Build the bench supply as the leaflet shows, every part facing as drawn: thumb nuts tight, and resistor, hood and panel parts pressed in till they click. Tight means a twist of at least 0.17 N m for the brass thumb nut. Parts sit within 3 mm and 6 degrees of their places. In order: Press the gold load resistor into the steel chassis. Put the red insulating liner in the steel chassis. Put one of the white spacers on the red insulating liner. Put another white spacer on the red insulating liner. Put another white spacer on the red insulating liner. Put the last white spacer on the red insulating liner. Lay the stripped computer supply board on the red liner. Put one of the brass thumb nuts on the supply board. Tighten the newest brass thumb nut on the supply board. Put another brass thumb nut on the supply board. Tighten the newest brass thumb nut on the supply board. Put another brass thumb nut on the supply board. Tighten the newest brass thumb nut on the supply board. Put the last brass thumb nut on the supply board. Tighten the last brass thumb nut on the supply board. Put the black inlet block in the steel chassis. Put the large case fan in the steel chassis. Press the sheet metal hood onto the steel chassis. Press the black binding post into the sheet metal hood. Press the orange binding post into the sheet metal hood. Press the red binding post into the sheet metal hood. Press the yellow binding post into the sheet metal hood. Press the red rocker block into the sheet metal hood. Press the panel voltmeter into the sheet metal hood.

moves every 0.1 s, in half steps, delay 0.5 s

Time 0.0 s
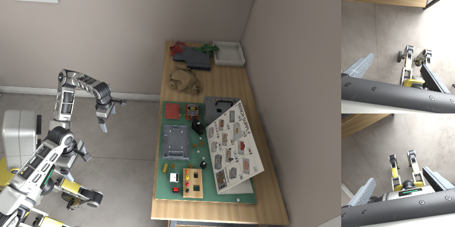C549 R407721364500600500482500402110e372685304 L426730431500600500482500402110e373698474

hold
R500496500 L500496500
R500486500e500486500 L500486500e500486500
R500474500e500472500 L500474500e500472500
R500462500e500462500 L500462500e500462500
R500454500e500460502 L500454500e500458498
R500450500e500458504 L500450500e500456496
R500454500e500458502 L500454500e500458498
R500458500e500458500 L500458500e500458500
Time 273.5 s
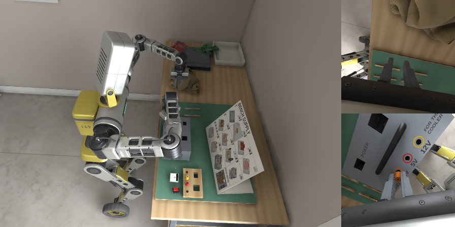C549 R503758451500600500427500432013e502698379 L517757533500600500600500497024e454702567

R500510500
R500510500
R500510500
R500514500
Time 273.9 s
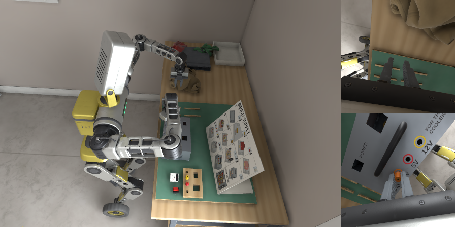C549 R503760451500600500427500431013e502699379 L517757533500600500600500497024e454702567

R500518498
R500522498
R500522500
hold
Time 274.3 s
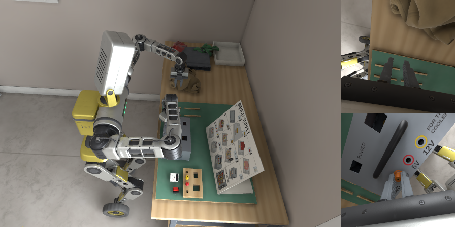C549 R503761451500600500427500432013e503700379 L517757533500600500600500497024e454702567

hold
R500510500
R500502500500500502513
R500500500
R500498500500500500500
hold
R500496500
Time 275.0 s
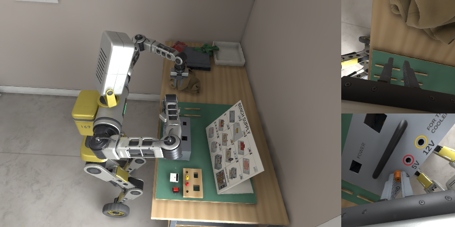C549 R503761451501600500427501432013e503700379 L517757533500600500600500497024e454702567

R500486500
R502468498
R505438488
R509420473500502500500
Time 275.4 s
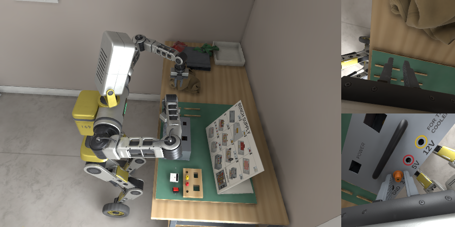C549 R503761451500600500427500431026e503700379 L517757533500600500600500497024e454702567

R518432441500506500500
R528460412500508500500
R534492393500510500500
R534514389500512500503e467514401
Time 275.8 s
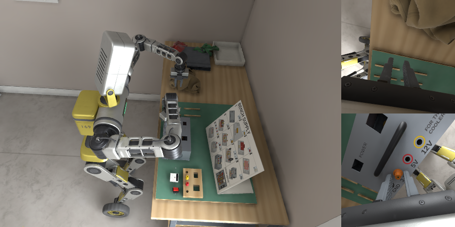C549 R503756451500600500427500431026e502697378 L517757533500600500600500497024e454702567

R534524389498512500500e462518408
R534524389498510500500e458522414
R534526389500510502500e453522419
R536526389500510500500e452524429
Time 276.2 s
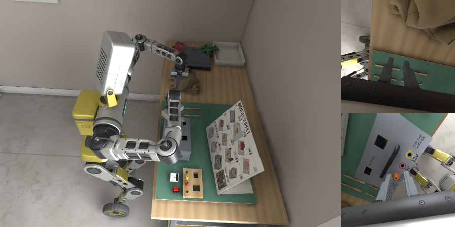C549 R508744436501600501424501435026e497694362 L517757533500600500600500497024e454702567

R536526389498512500500e452524437
R534528391498512500500
R532538395500510500500
R531552402500508500500
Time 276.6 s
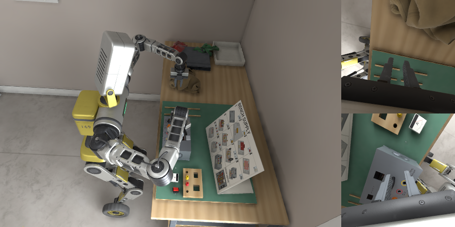C549 R515749412500600500419500441029e488698342 L517757533500600500600500497024e454702567

R525570426498508500500
R516580453
R506568476
R503544490
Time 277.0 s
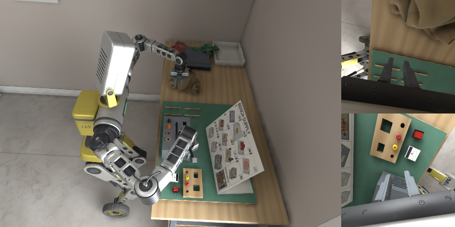C549 R523755388500600500414500448029e478704330 L517758533500600500600500497024e454702567

R500522498
hold
R500500502
hold
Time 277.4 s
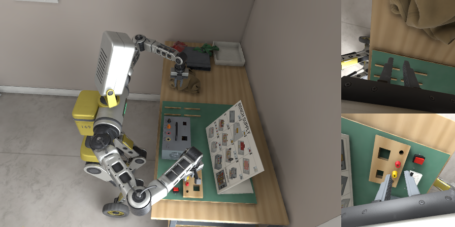C549 R528770374500600500412500452029e474711326 L517757533500600500600500497024e454702567

hold
hold
R500514500
R500528500500502500500
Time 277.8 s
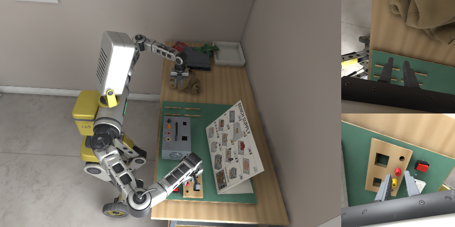C549 R528774374500600500412500452029e474712326 L517757533500600500600500497024e454702567

R500532500e504506500
R500526500e504502502
R500516500
R500506500500500500470
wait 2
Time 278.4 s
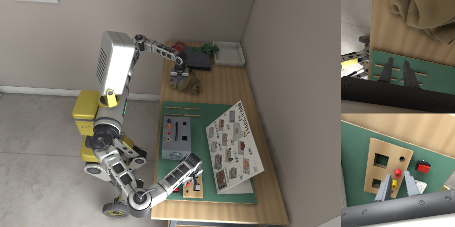C549 R528778374500600500412500453029e475713326 L517757533500600500600500497024e454702567

hold
R500498500
R500484500
R500466502
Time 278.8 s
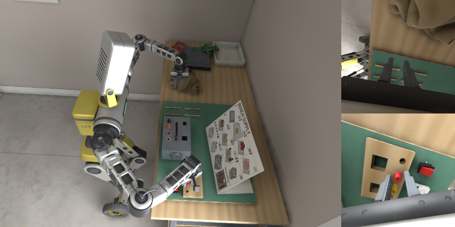C549 R528781374500600500412500453013e475713326 L517757533500600500600500497024e454702567

R497440510500498500500
R492418521
R484412545500494500500
R476420568500492500500
R468436585500490502500
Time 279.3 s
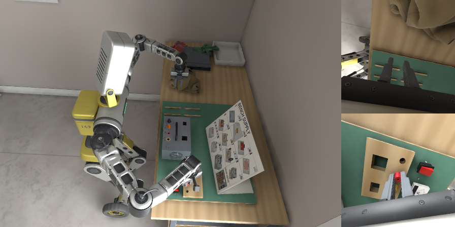C549 R528778374500600500412500453013e475712326 L517757533500600500600500497024e454702567

R463452597500490502500e540468542
R462464603500488500500e544466550
R462466605502488500500
R462466605502488500500
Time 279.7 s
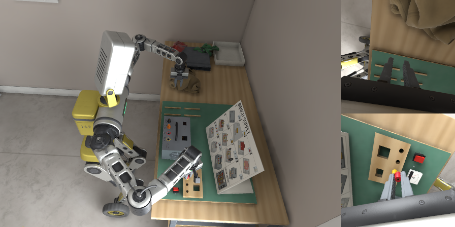C549 R525762381501600500413501450013e477706328 L517757533500600500600500497024e454702567

R462466605500488500500
R460468607500488500500
R462474605502488500500
R465494593502490500500
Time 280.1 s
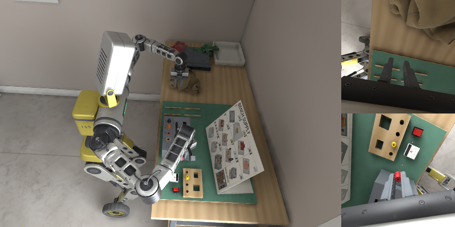C549 R517751402501600499418500443013e486699339 L517758533500600500600500497024e454702567

R470518580502492502500e526496571
R481544554500494500500e519510550
R489558531500496500500e514520527
R495554514e509524511
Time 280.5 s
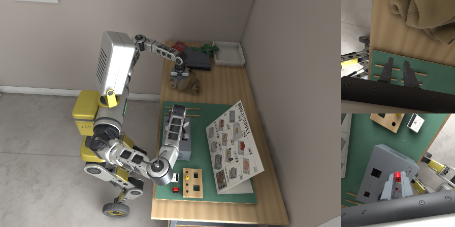C549 R509744425501600499423500436013e495694357 L517757533500600500600500497024e454702567

R497538506
R500520502
L500500500
hold
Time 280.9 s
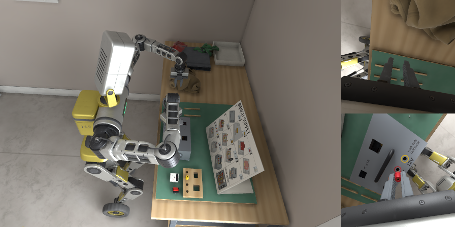C549 R503750439500600499427500432013e500695368 L517758533500600500600500497024e454702567

hold
R500500498
R500504498
R500506498
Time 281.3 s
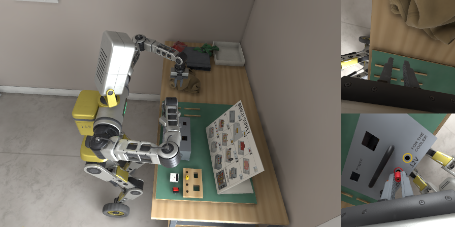C549 R503757441500600500427500432013e501698369 L517757533500600500600500497024e454702567

R500508500
R500510500
R500510500
R500510500
R500512500
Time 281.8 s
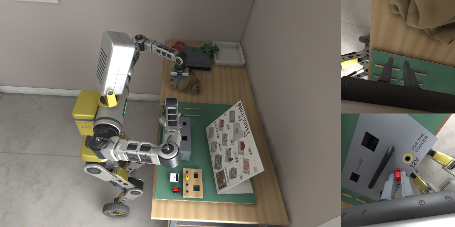C549 R503758440500600500427500432013e501698368 L517757533500600500600500497024e454702567

R500514500
R500510500
R500510500
R500512500
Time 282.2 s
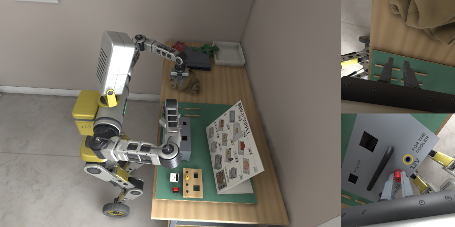C549 R503759440500600500427500431013e501699369 L517757533500600500600500497024e454702567

R500518500500500500500
R500522500
R502522500
hold
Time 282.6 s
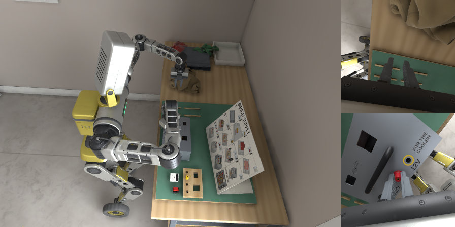C549 R502761440500600500427500431013e501700369 L517757533500600500600500497024e454702567

hold
R502510500
R500502500500500500513
R500500500
hold
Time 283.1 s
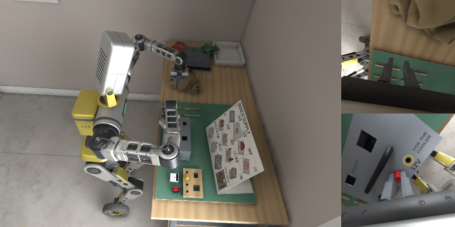C549 R502761441501600500427500431013e501700369 L517757533500600500600500497024e454702567

hold
R502496500
R502482500
R502462496
R508436481500496500500
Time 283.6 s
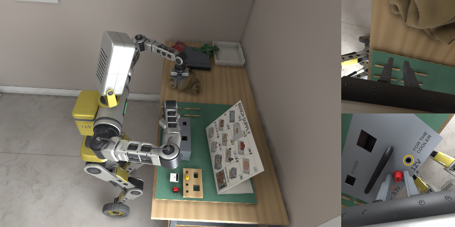C549 R502761441500600500427500431026e501700369 L517757533500600500600500497024e454702567

R516424461500490500500
R531448431500482502500
R541486401500474502503
R547518388500470500500
